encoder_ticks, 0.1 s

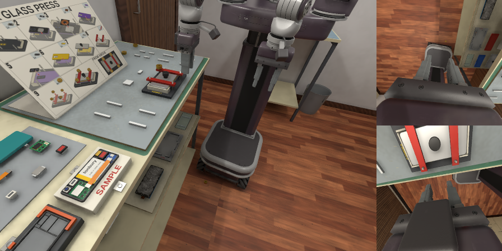R joints 4 25 37 93 0 24 79, 429 -217 945, 0 0 -100, -99 -13 0, 38. L joints -21 31 27 98 1 24 -160, 412 53 949, -1 -1 -100, 0 -100 1, 40. Torso joints 792. Base. Camera 1019 48 1253, -68 -28 -68, -43 90 6
2097,2333,2473,3110,2043,2320,2943,38,1811,2400,2358,3161,2061,2325,224,40,792,0,0,2048

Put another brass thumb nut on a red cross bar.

2061,2361,2453,3073,2045,2350,2680,50,1811,2400,2358,3161,2062,2325,223,40,792,0,0,2048
